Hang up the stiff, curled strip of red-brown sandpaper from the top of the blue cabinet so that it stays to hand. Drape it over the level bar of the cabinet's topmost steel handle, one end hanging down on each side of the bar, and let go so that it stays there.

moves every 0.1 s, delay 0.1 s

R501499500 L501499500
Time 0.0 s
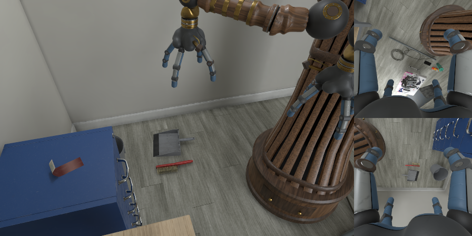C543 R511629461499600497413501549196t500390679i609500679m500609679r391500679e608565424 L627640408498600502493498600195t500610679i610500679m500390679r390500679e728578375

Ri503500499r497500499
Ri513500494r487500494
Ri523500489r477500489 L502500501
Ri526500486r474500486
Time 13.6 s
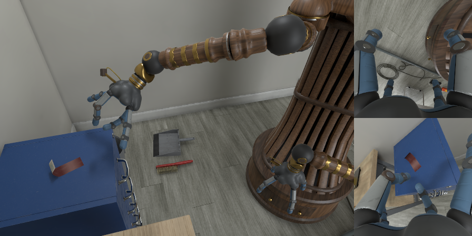C543 R434646402434559454548581534026t500477679i646500657m500523679r354500657e576570411 L627767408498600502493498600195t500610679i610500679m500390679r390500679e728705375

L500500500
hold
hold
hold
R494503495e495517496
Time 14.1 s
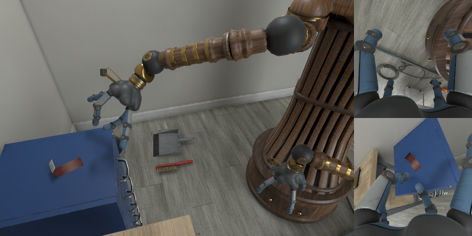C543 R434646402434559454548581534026t500477679i646500657m500523679r354500657e576570411 L627767408498600502493498600195t500610679i610500679m500390679r390500679e727706375

R484507489500500501500e490530494
R476512482e484532498
R471513479499500501500e478528505
R468514477498500502500e474527510
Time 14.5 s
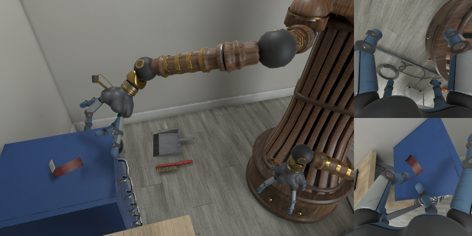C543 R425651396434559454548581534026t500477679i646500657m500523679r354500657e572579410 L627767408498600502493498600195t500610679i610500679m500390679r390500679e727706375

R466514477
R465514476499501502500
R467514476499501502500
R472512479
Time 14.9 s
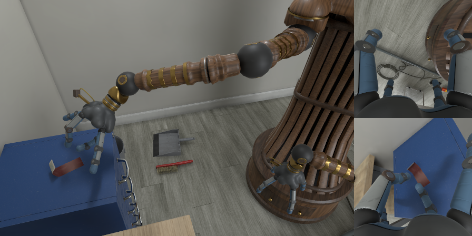C543 R410658385433557453547582533026t500477679i646500657m500523679r354500657e560591415 L627767408498600502493498600195t500610679i610500679m500390679r390500679e728706375

R477509484499500502500
R483507488
R487507491
R489508492
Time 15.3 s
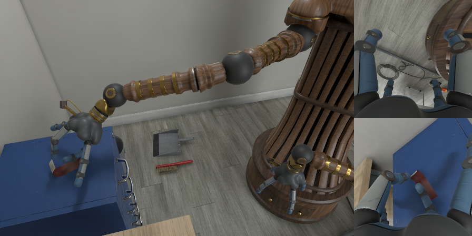C543 R400663378432557453547582532026t500477679i646500657m500523679r354500657e551602423 L627767408498600502493498600195t500610679i610500679m500390679r390500679e728706375

R490508493
R490508493
R491506495
R496504497
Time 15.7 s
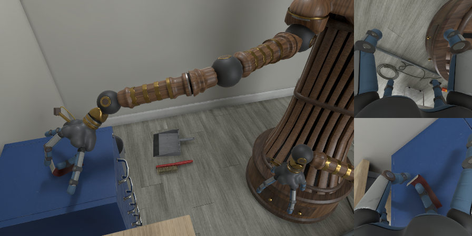C543 R394667374432556453546583532026t500477679i646500657m500523679r354500657e544610430 L627767408498600502493498600195t500610679i610500679m500390679r390500679e728706375

hold
hold
hold
hold
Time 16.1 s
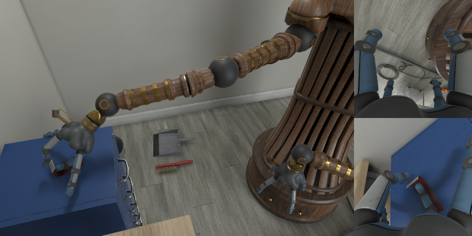C543 R393668373432556453546583532026t500477679i646500657m500523679r354500657e542613432 L627767408498600502493498600195t500610679i610500679m500390679r390500679e728706375

hold
R503498502
hold
hold
hold
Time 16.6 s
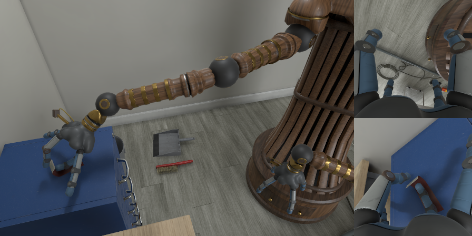C543 R394668374432556453546583532026t500477679i646500657m500523679r354500657e542612432 L627767408498600502493498600195t500610679i610500679m500390679r390500679e728706375

Rt500504500m500497500
Rt500506500m500495500
Rt500506500m500495500
Rt500506500m500494500
Rt500506500m500494500
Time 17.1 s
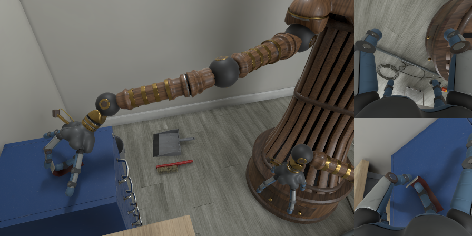C543 R393668374432556453546583532015t500484679i646500657m500518679r354500657e542612432 L627767408498600502493498600195t500610679i610500679m500390679r390500679e728706375

Rt500506499m500494499
Rt500506499m500494499
Rt500506500m500494500
Rm500495500
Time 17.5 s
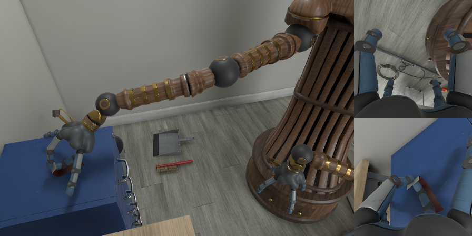C543 R393668374432556453546583532001t500491679i646500657m500512679r354500657e542612432 L627767408498600502493498600195t500610679i610500679m500390679r390500679e728706375

Rt500506501m500494501
Rt500507499m500492500
Rm500490499
Rt500509496i499500502m500489494r501500502
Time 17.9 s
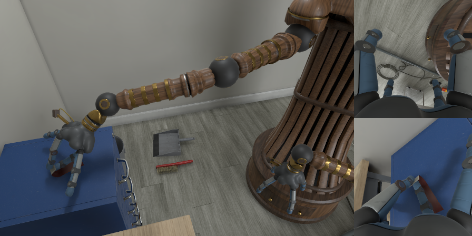C543 R394668374432556453546583532000t500492682i646500657m500511683r354500657e542612432 L627767408498600502493498600195t500610679i610500679m500390679r390500679e728706375

Rt500513494i496500504m500484491r504500504
Rt500516492i492500506m500481489r508500506
Ri492500506r508500506
Ri492500506r508500506
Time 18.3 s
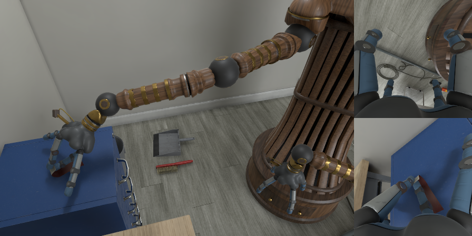C543 R394668374432556453546583532000t500493682i640500662m500511683r360500662e542612432 L627767408498600502493498600195t500610679i610500679m500390679r390500679e728706375

Ri492500506r508500506
Ri492500505r508500505
Ri492500505r508500505
Ri492500505r508500505
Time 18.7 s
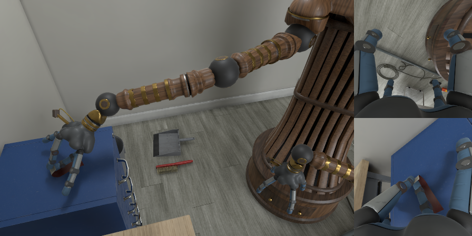C543 R394668374432556453546583532000t500493682i630500669m500511683r370500669e542612432 L627767408498600502493498600195t500610679i610500679m500390679r390500679e728706375

Ri492500505r508500505
R503497501i491500505r509500505
Ri492500504r508500504
hold
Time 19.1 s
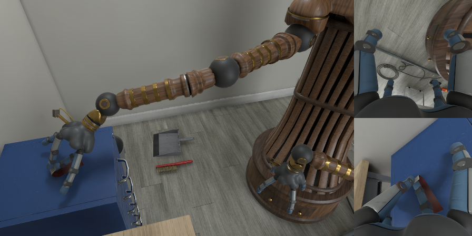C543 R394668374432556453546583532000t500493682i620500675m500511683r380500675e542612432 L627767408498600502493498600195t500610679i610500679m500390679r390500679e728706375

Ri496500501r504500501
Ri498500501r502500501
R503498500499500502500
R504497501497500505500
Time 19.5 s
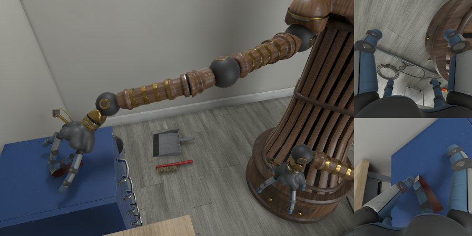C543 R394668374432556453546583532000t500493682i616500677m500511683r384500677e542612432 L627767408498600502493498600195t500610679i610500679m500390679r390500679e728706375

R505497502494500508500e507495489
R506497503493500510500
R506498504494500510500
R505499503494500509500
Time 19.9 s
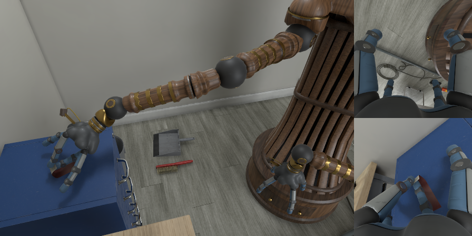C543 R395667374426543448535590524000t500493682i616500677m500511683r384500677e547609426 L627767408498600502493498600195t500610679i610500679m500390679r390500679e728706375

R506500504496500506500
R509501506
R512501508
R513503508
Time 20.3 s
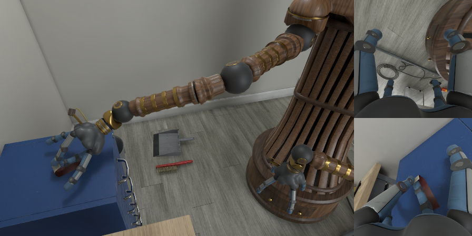C543 R398668376423535446529594520000t500493682i616500677m500511683r384500677e551611422 L627767408498600502493498600195t500610679i610500679m500390679r390500679e728706375

R513504508501500499500
R512504507501500498500
R509502506
hold
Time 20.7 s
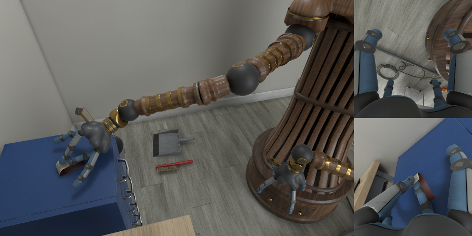C543 R403670380424537447530593521000t500493682i616500677m500511683r384500677e555610417 L627767408498600502493498600195t500610679i610500679m500390679r390500679e728706375

hold
hold
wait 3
R501498499
R500498499
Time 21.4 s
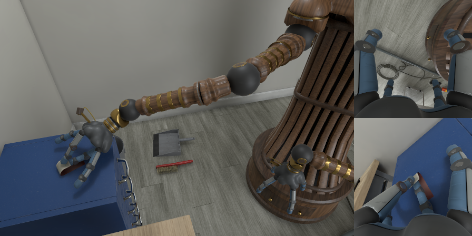C543 R403670380424537447530593521000t500493682i616500677m500511683r384500677e556610417 L627767408498600502493498600195t500610679i610500679m500390679r390500679e728706375

hold
hold
hold
R503498502503500497500
R505498502506500493500
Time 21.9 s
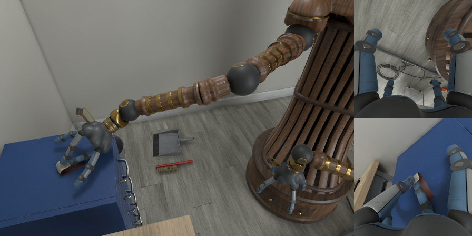C543 R403670380424537447530593521000t500493682i616500677m500511683r384500677e555610417 L627767408498600502493498600195t500610679i610500679m500390679r390500679e728706375

R505497502508500489500
R504498502509500486500e490490511
R503499503510500485500e489498513
R504500503510500486500
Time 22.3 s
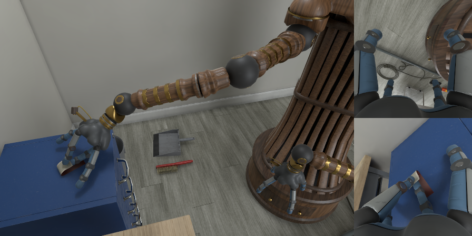C543 R404671380431554452544584531000t500493682i616500677m500511683r384500677e553604419 L627767408498600502493498600195t500610679i610500679m500390679r390500679e728706375

R504499503509501488500
R504500503507501489500
R504500502505500493500
R503499503502500497500
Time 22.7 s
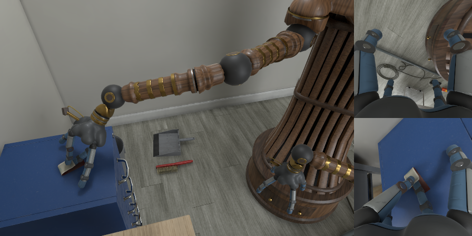C543 R406672381442571460559570541000t500493682i616500677m500511683r384500677e549604425 L627767408498600502493498600195t500610679i610500679m500390679r390500679e728705375

R502493500499500501500
R500486500496500505500
R503479501494499509500e512484489
R507474504493500510500e516477486
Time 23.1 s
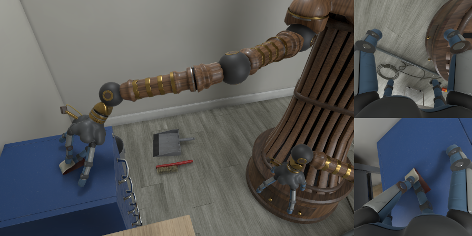C543 R405670382442571460558571540000t500493682i616500677m500511683r384500677e549603424 L627767408498600502493498600195t500610679i610500679m500390679r390500679e728705375

R512468506492500512500
R516465508491501514500
R521469509491503515500
R525477508492504515500
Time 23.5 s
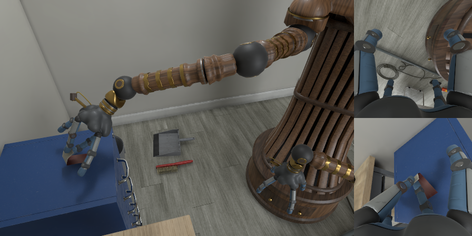C543 R409656384430553452544585530000t500493682i616500677m500511683r384500677e560591416 L627767408498600502493498600195t500610679i610500679m500390679r390500679e728706375

R529488506493507515500
R532497505494509514500
R535502504494511514500
R536503504494511514500
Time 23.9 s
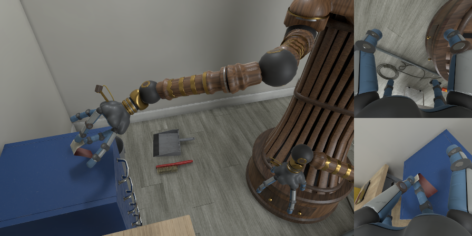C543 R421650387417532455527595517000t500493682i616500677m500511683r384500677e577593403 L627767408498600502493498600195t500610679i610500679m500390679r390500679e727706375

R537504503494511515500e551550474
R536504503494511515500
R532506503494510515500
R527507502495508515500
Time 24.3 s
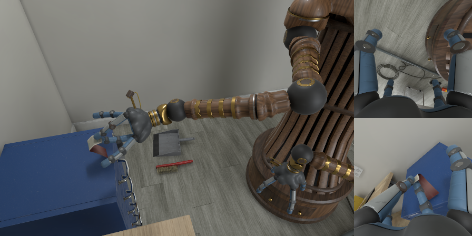C543 R436651390406510468509599505000t500493682i616500677m500511683r384500677e600612391 L627767408498600502493498600195t500610679i610500679m500390679r390500679e727706375

R523510501495506515500e533575504
R518512500495503516500e521566510
R514515501495501516500e510555513
R512518501495500517500e502548515
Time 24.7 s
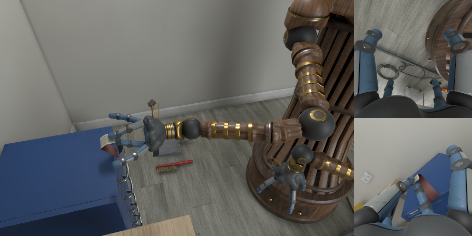C543 R446653391404487476487599498000t500493682i616500677m500510683r384500677e614639391 L627767408498600502493498600195t500610679i610500679m500390679r390500679e727706375

R511519501496500519500e496548519
R511521502496500519500e490544520
R510522503496499519500e484536520
R508521502496499518500
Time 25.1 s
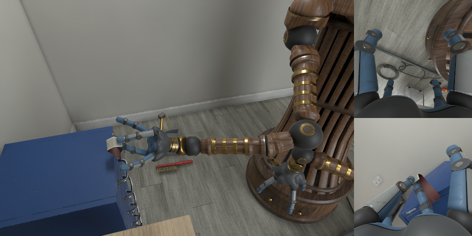C543 R451660392410461478462592492000t500493682i616500677m500510683r384500677e614658398 L627767408498600502493498600195t500610679i610500679m500390679r390500679e727706375

R506520501496499517500
R504522500496499515500
R501522501497500513500
R499519500498500511500
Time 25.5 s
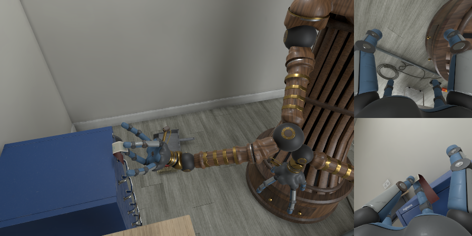C543 R454669393423439481441579486000t500493682i616500677m500510683r384500677e604669406 L627767408498600502493498600195t500610679i610500679m500390679r390500679e727706375

R500514500498499509500
R501507501
hold
hold
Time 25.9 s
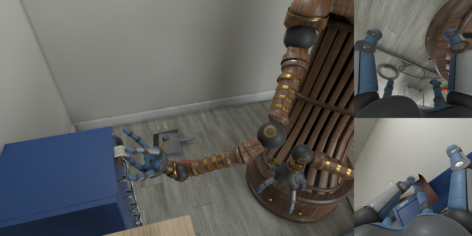C543 R454676393431429484431571484000t500493682i616500677m500510683r384500677e594674414 L627767408498600502493498600195t500610679i610500679m500390679r390500679e727706375

hold
hold
hold
hold
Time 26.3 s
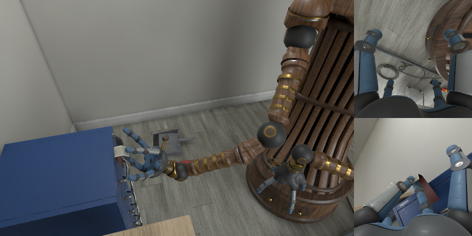C543 R454675393431430483431571484000t500493682i616500677m500510683r384500677e594674414 L627767408498600502493498600195t500610679i610500679m500390679r390500679e727706375

hold
R500508499
R500517498
R501520499
R503520500
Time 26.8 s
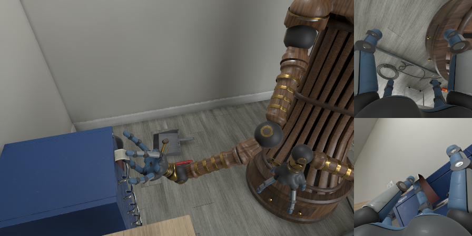C543 R454681392431430483432571484000t500493682i616500677m500510683r384500677e592676416 L627767408498600502493498600195t500610679i610500679m500390679r390500679e727706375

R508522501500500499500
R512524503501500498500
R514524504501499498500
R514523504501499497500
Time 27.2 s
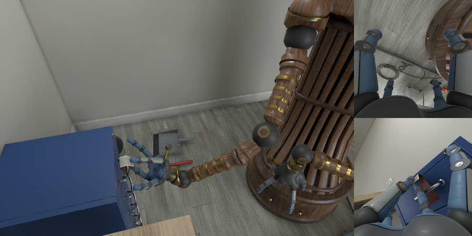C543 R458691393430431483433572484000t500493682i616500677m500510683r384500677e591680419 L627767408498600502493498600195t500610679i610500679m500390679r390500679e727706375

R510522502501500496500
R506518501500500497500
R504517502500500497500
R503515502501500497500
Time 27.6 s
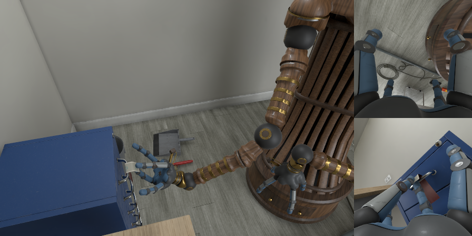C543 R461701394426435482437576484000t500493682i616500677m500510683r384500677e595683421 L627767408498600502493498600195t500610679i610500679m500390679r390500679e727706375

R502508500501500498500
hold
hold
R500498501
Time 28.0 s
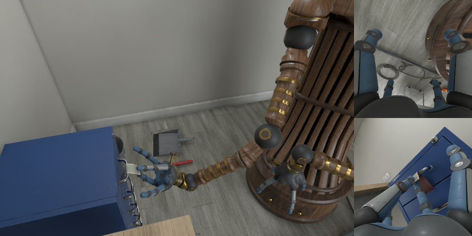C543 R461705394425437481439578485000t500493682i616500677m500510683r384500677e595685422 L627767408498600502493498600195t500610679i610500679m500390679r390500679e727706375

hold
hold
hold
hold
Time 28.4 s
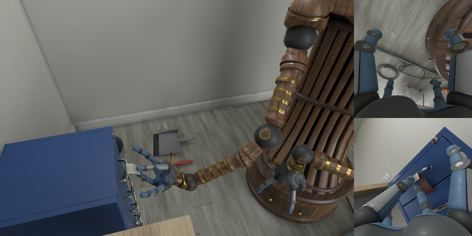C543 R461705394425437481439578485000t500493682i616500677m500510683r384500677e595685422 L627767408498600502493498600195t500610679i610500679m500390679r390500679e727706375

Rm500481489
Rt500506496i508500496m500490492r492500496
Rt500495496i519500490m500512499r481500490
Rt500477499i522500487m500520497r478500487
Rt500474499i516500489m500524498r484500489
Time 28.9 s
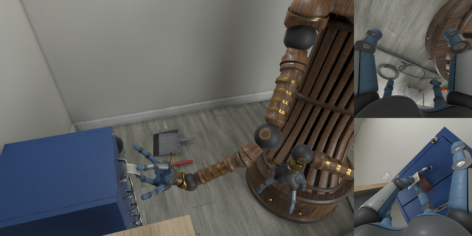C543 R461705394425437481439578485003t500491680i629500671m500514681r371500671e595685422 L627767408498600502493498600195t500610679i610500679m500390679r390500679e727706375

Rt500479500i510500492m500515498r490500492
Rt500493498i509500492m500506499r491500492
Rt500499499m500501500
hold
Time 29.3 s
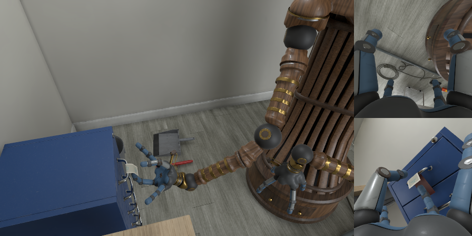C543 R461705394425437481439578485046t500467679i643500660m500532678r357500660e595685422 L627767408498600502493498600195t500610679i610500679m500390679r390500679e727706375

hold
hold
hold
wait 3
Re494495498
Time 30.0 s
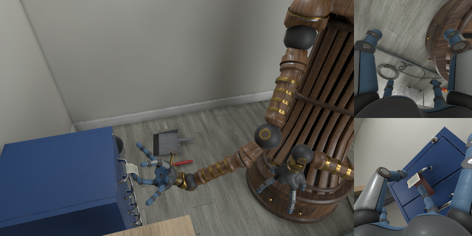C543 R461705394425437481439578485046t500468679i646500657m500533679r354500657e595685422 L627767408498600502493498600195t500610679i610500679m500390679r390500679e727706375

Re492491496
Re491491497
R504502501500500499500
R512509503500500498500e507499496
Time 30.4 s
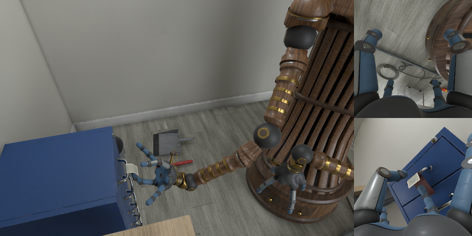C543 R461705394425437481439578485046t500468679i646500657m500533679r354500657e593682420 L627767408498600502493498600195t500610679i610500679m500390679r390500679e727706375

R521514505501500496500e519502493
R528514507501501494500e531499486
R533510509502501492500e536488477
R537504509502500489500e543478470
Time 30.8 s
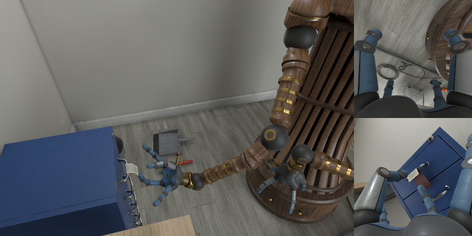C543 R469711396421442480444582486046t500468679i646500657m500533679r354500657e602681416 L627767408498600502493498600195t500610679i610500679m500390679r390500679e727706375

R539498508502500488500e543471469
R533497507502501490500e534475477
R523498506501501493500
R512499504
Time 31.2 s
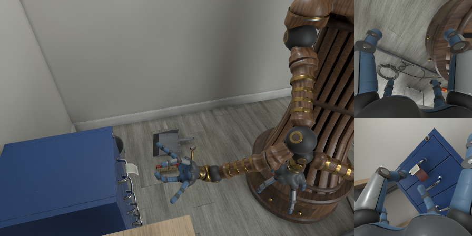C543 R484712400413457478458590490046t500468679i646500657m500533679r354500657e620671404 L627767408498600502493498600195t500610679i610500679m500390679r390500679e727706375

hold
hold
hold
hold
